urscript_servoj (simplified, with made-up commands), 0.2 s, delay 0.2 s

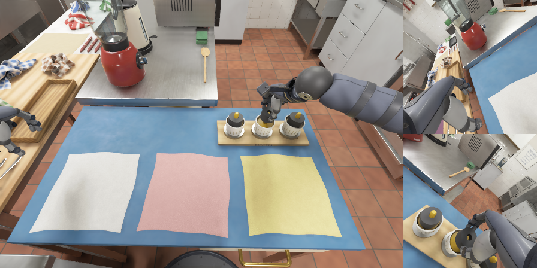R joints 75 55 -82 108 50 -66 57, 577 -228 978, 0 0 -100, 100 5 0, 41, tips 15 19 124, 24 74 125, 6 76 126, -10 43 55, -22 42 50. L joints 77 101 -82 119 73 -51 29, 433 470 1021, 0 0 -100, -100 -8 0, 66, tips 15 -6 125, 23 -87 125, 6 -88 126, -10 -40 66, -22 -39 60. Torso joints 731. Base. Head 0 52. Camera 126 0 1436, 62 0 -79, 0 -100 0
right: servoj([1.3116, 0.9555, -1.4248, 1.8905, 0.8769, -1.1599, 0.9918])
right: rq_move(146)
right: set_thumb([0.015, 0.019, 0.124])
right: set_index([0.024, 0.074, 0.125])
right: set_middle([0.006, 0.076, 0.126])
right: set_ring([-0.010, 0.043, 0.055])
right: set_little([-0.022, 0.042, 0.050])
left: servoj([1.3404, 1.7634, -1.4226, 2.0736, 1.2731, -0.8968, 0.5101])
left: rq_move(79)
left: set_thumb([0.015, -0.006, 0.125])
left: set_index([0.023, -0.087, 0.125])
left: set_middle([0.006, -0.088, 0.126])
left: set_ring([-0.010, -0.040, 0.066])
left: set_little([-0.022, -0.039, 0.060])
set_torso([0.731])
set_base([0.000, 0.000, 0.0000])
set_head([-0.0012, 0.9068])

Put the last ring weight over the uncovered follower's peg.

right: servoj([1.2725, 0.9519, -1.4349, 1.8816, 0.8345, -1.1289, 1.0090])
right: rq_move(186)
right: set_thumb([0.016, 0.042, 0.119])
right: set_index([0.023, 0.064, 0.123])
right: set_middle([0.006, 0.064, 0.122])
right: set_ring([-0.011, 0.044, 0.055])
right: set_little([-0.021, 0.041, 0.051])
left: servoj([1.3403, 1.7648, -1.4230, 2.0743, 1.2734, -0.8957, 0.5095])
left: set_index([0.023, -0.088, 0.125])
left: set_little([-0.021, -0.039, 0.059])
set_base([0.000, 0.000, 0.0001])
set_head([-0.0012, 0.9042])
